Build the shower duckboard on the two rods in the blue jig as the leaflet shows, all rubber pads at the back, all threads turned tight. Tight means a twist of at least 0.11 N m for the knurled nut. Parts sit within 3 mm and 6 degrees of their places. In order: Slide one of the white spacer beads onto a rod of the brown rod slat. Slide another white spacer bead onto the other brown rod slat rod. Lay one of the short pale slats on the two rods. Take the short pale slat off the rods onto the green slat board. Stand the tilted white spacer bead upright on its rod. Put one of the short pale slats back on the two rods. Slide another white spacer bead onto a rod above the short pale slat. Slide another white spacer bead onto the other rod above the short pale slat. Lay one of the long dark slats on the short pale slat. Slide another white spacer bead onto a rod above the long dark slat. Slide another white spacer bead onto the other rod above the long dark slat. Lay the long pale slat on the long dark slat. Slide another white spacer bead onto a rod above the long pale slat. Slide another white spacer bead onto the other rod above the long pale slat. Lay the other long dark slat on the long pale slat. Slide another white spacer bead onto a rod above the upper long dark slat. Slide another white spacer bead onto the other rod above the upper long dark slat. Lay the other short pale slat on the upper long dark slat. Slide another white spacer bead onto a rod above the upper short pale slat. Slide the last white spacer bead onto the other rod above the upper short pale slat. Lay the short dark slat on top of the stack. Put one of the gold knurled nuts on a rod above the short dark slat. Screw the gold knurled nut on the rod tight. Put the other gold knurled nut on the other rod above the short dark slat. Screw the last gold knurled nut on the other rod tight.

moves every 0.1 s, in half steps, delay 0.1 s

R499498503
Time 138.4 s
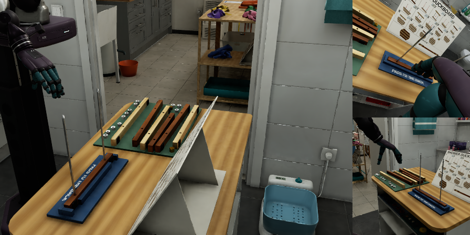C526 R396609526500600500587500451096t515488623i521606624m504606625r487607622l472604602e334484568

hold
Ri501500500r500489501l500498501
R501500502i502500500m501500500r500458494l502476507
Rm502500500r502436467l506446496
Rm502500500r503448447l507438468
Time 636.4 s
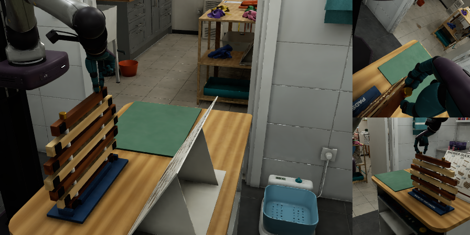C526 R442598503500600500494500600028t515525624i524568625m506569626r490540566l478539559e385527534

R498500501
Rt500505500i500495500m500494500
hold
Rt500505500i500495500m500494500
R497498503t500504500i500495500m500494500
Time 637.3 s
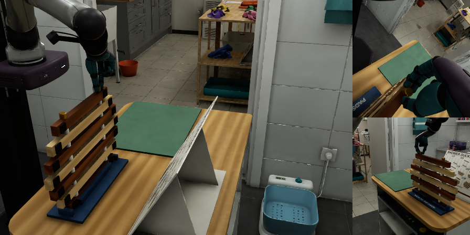C526 R442598503500600500494500600012t515533625i524561626m507559626r490540566l478539559e385527534

Rt501506498i499496499m500495498r500500499l501501499
Rt501511496i498493498m499492497r500500497l501501497
R498498501500506500500t501514495i499492497m499492496
R498498501500518500500r500500497
R498498501498536501500i499492497m500492497r500500497l500500498
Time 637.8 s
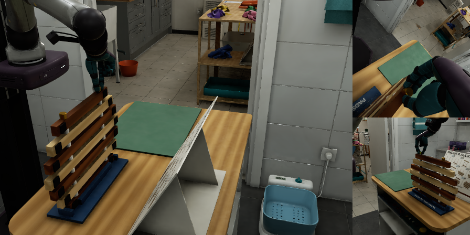C526 R442598503500600500498500600008t515535624i524559625m506557625r490540563l479540557e384527534

R496498501497558499500l500500498
R496498501499576498500r500500497l500501498
R496498501499592498500r500500497l501501498
R496498501500602500500
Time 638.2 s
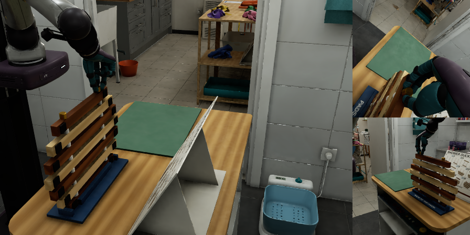C526 R442599503500600500540500592008t515535624i524559625m506557626r490540560l479540554e377520537

R496498501500608500500t502513496r500501497l500501498
R497498503500610500500
R497498503499610498500
R497498503499610498500r499501499l500501499
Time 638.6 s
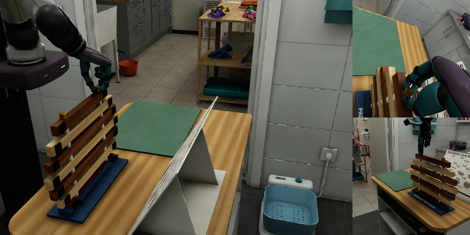C526 R442598503499600500589500546008t515534624i524558625m506557626r491541557l479541552e369509548

R495498504500610500500
R495498504498608501500
R498498505498608501500r500501499l500500499
R498498505498602501500
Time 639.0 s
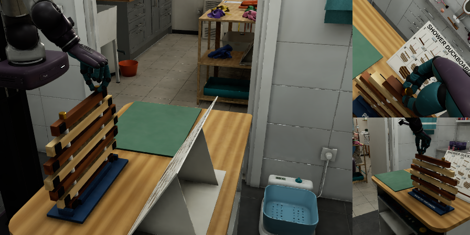C526 R442599503499600501596501472008t515534624i524558625m506557626r490542556l478542551e368500564

R498498505497590499500
R500500504497578499500
R500500504500572500500
R500498504500568500500
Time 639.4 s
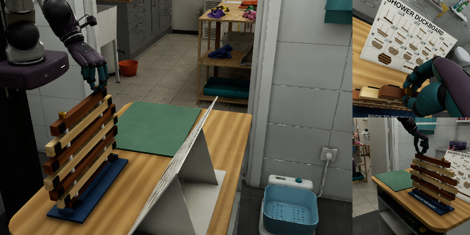C526 R441599504500600501575501433008t515534624i524558625m506557626r490543556l478542551e373498577

R500498504500566500500e554500559
R502500506498564501500e554506554
R501500504498570501500
R501500504499576503500
